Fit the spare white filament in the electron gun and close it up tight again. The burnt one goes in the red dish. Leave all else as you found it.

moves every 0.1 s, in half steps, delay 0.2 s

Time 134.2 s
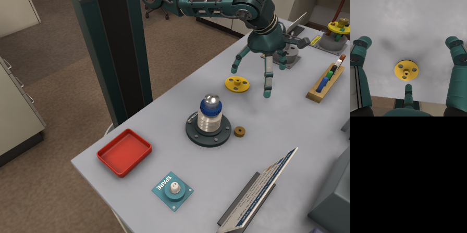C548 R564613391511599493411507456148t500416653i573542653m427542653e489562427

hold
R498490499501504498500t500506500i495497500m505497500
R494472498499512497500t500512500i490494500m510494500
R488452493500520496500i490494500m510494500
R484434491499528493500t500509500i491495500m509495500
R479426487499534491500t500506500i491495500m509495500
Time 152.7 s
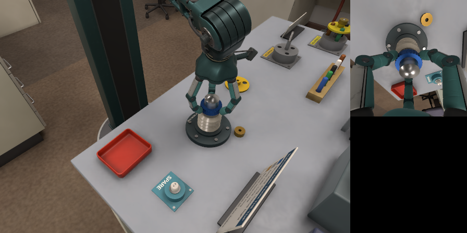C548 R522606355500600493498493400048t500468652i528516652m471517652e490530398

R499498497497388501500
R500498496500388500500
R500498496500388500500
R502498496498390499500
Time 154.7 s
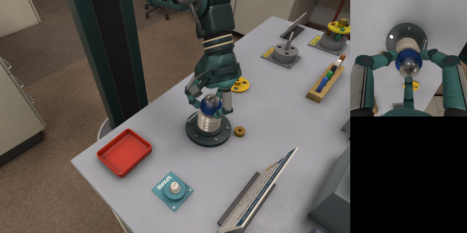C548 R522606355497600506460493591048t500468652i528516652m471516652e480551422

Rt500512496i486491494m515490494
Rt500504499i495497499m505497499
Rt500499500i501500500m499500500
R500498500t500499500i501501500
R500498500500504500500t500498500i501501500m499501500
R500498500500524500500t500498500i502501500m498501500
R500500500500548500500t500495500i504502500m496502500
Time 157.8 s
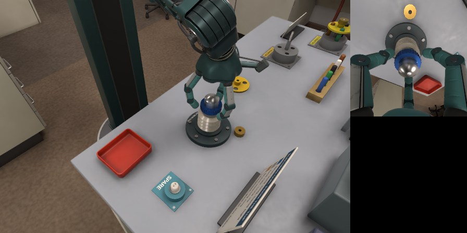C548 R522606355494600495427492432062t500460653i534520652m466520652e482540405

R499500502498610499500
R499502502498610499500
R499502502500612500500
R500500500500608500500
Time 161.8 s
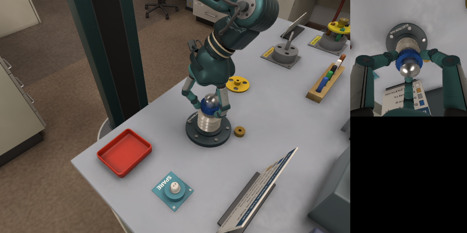C548 R522606355508600501600492499048t500469652i528516652m471516652e496533405

R503498499498388499500
R503498499498388499500
R503498499498388499500
R502498501498386499500
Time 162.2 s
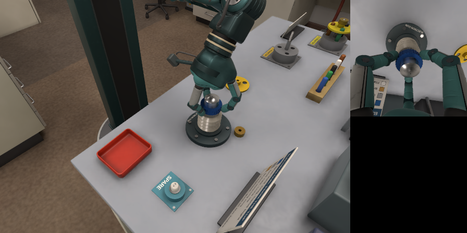C548 R522606355505600506571492570048t500469652i528516652m471517652e491543414

R502498501498386499500
R502500501499392497500
R502498501499410497500
R502498501499434497500
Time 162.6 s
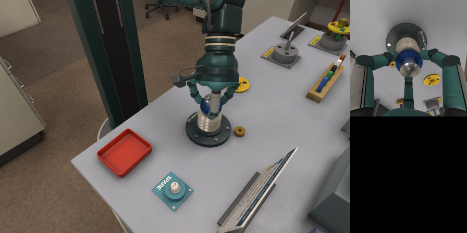C548 R522606355499600508490492599048t500469652i528516652m471516652e482550421

R500498500498464499500
R500498500
Ri479490491
Ri479490491
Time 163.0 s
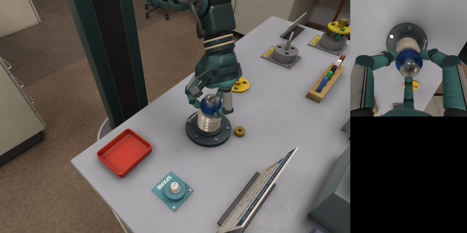C548 R522606355497600506460493591048t500469652i528516652m471517652e480551422

Ri479490491
Ri479490491
Ri479490491
Ri479490491
Ri479490491
Ri479490491
Ri479490491
Ri479490491
R499496502t500508498i489495497m511494497
Rt500499500i499500500m501500500
R500496500i501500500m499500500
Rt500499500i501501500m499501500
R500496500500514500500t500499500i501501500m499501500
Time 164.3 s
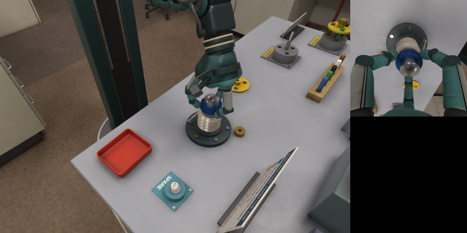C548 R522605355497600506460493592051t500467652i530517653m470517653e480551422

R499498502500534500500t500498500i502501500m498501500
R499500502500562500500t500493500i504502500m496503500
R497502501500588500500t500494500m497502500
R500500500500604500500
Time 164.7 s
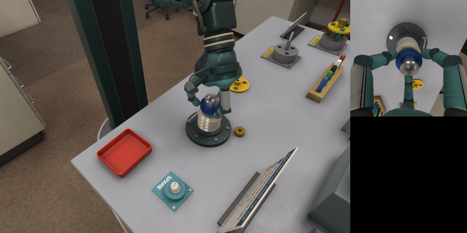C548 R522605355499600507482493598057t500464652i532518653m468519653e481551422

R500500500500610500500
R501500498500612500500
R501500498500612500500
R500500500500612500500
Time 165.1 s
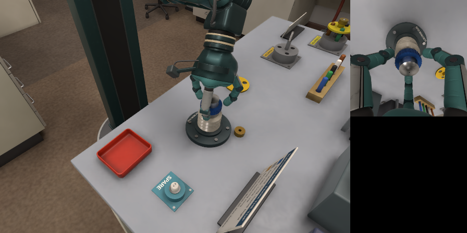C548 R522605355505600506555492583063t500460652i534520653m466520653e488546418

R500500500499612502500
R500500500500612500500
R500498500500610500500
R500500500500610500500
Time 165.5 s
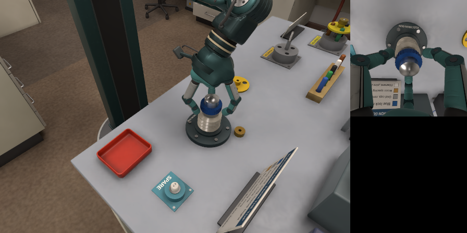C548 R522605355507600501598493519063t500460652i534520653m466520653e494537409

R500498500500612500500
R500498500500612500500
R498500499502610501500
R500500500500610500500
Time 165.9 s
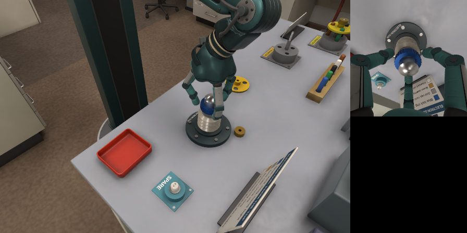C548 R522605355506600495582492443063t500460652i534520653m466520653e497527400

R500500500500612500500
R499500502501612498500
R499498497501612498500
R498502499500612500500
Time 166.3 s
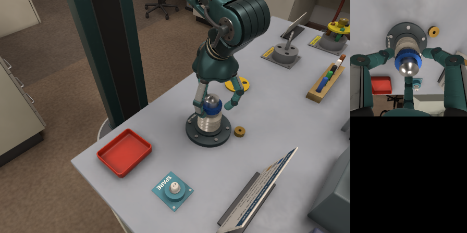C548 R522605355501600492517492402063t500460652i534520653m466520653e493526396

R500502500500612500500
R499502502500612500500
R499500502500610500500
R500500500498610499500
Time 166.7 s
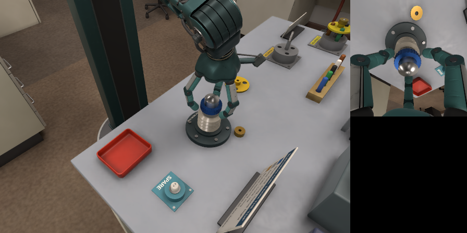C548 R522605355495600494442492419063t500460652i534520653m466520653e485537402

R500500500498612499500
R500500500500612500500
R499500502500612500500
R501502503498610499500
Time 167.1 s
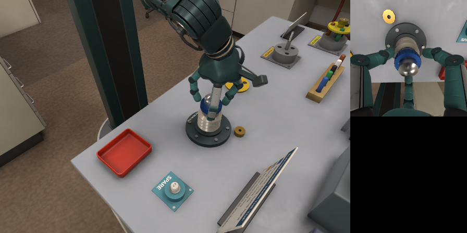C548 R522605355492600499401492485063t500460652i534520653m466520653e479546412

R499502502498610499500
R500500500498600499500
R503500499500580500500
R502500501500550500500
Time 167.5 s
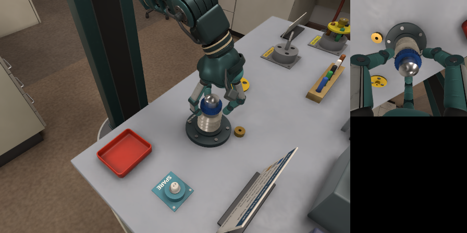C548 R522605355494600504418493557063t500460652i534520653m466520653e478551420

R500500500500522500500
R500500500
hold
R500500500500500500500
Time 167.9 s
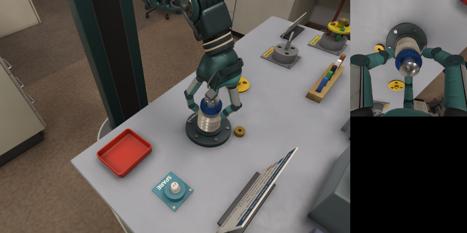C548 R522605355495600505434493574063t500460652i534520653m466520653e479551421

hold
R500500500t500505500i495497500m505497500
R500498500
R500496500500498500500t500505500
R500494500t500505500i495497500m505497500
R500496500500498500500t500505500i495497500m501500500
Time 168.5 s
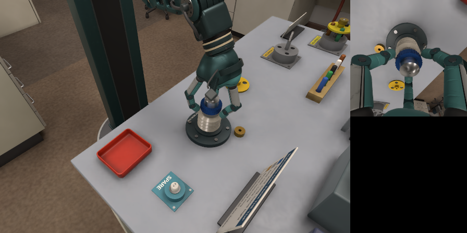C548 R522605355495600505434493574056t500463652i531518653m469518653e479551421

Rt500505500i499500500
R500498500500488500500t500503499i494497498m506496498
R499498502500468500500t500509496i486492494m515491494
R499498502500440500500t500515494i479488490m523487490
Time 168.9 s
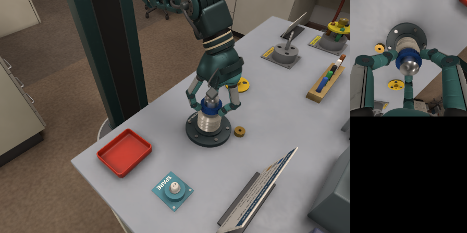C548 R522605355495600505433493574051t500467653i529517653m469518653e479551421

R499496502500414500500t500517494i478488490m523487490
R499496502502398501500
R499494502502392501500
R499492502501390498500
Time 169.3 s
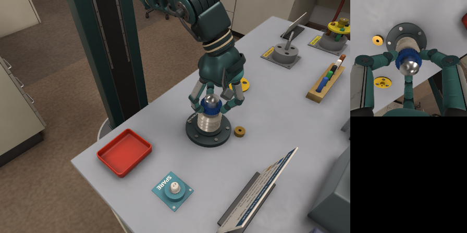C548 R522605355493600502406493534048t500468652i528516652m471517652e478549417

R497492501501390498500
R498492499500404500500
R498492499500424500500
R498490499500450500500
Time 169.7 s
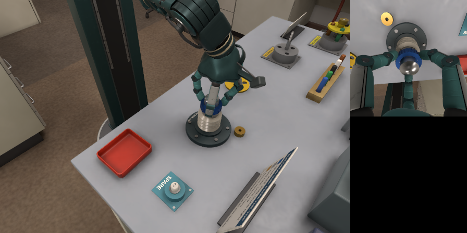C548 R522604355493600497409493459048t500468652i528516652m471517652e481543408

R498492499500476500500
hold
hold
R498492499500480500500
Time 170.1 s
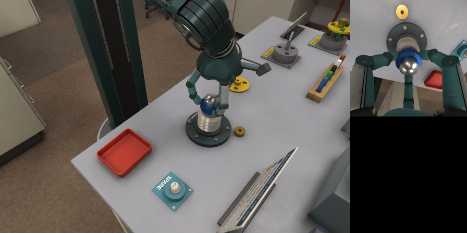C548 R522604355495600496425493434048t500468652i528516652m471517652e482540405

R498492499500454500500
R498492499500426500500
R498492499500406500500
R498492499500394500500
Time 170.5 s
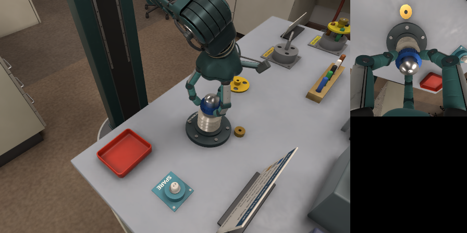C548 R522604355496600495440493420048t500468652i528516652m471517652e485537402

R499492497499392502500
R500492496499390502500
R500492496500390500500
R500492496500392500500
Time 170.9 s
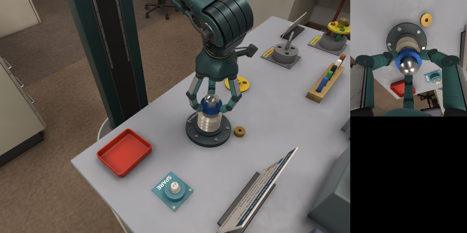C548 R522604355500600493500493400048t500468652i528516652m471517652e490529398

R500494496500394500500
R500492496497412501500
R500492496497436501500
R501492498497464501500
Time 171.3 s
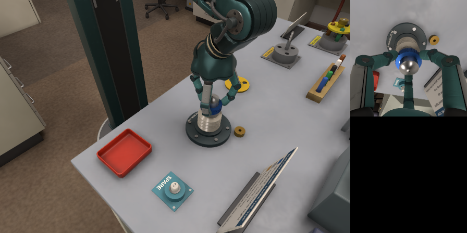C548 R522604355506600496575493434048t500468652i528516652m472516652e497526399

hold
hold
hold
R501492498498480499500
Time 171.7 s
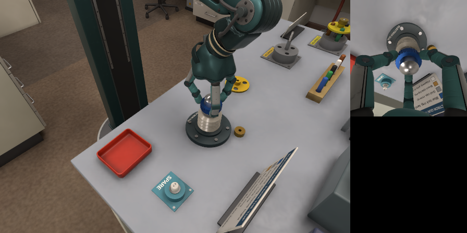C548 R522604355506600497587493452048t500468652i528516652m472516652e497528401

R499492497498458499500
R501492498498432499500
R502492496500412500500
R502492496500400500500
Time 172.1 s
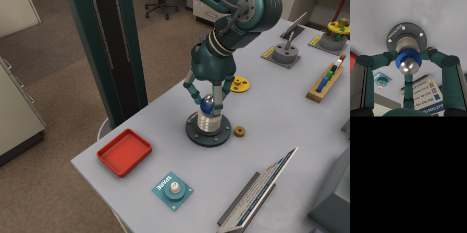C548 R522604355507600498595493469048t500468652i528516652m472516652e496532404

R500500500500400500500
R500504500500400500500
R500502500500400500500
R500502500498400499500
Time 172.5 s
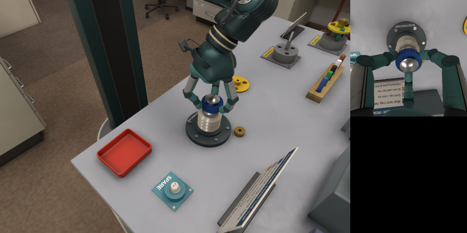C548 R522603355507600503593492537048t500468652i528516652m471516652e493540412

R499500502498400499500
R499500502500402500500
R500500500500402500500
R500502500500400500500
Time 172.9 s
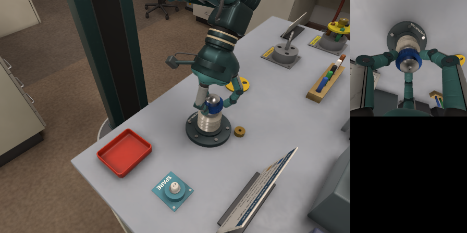C548 R522603355504600506546493589048t500468652i528516652m471516652e486548419

R498500499500402500500
R498500499500420500500
R498500499498442499500
R499500502500468500500
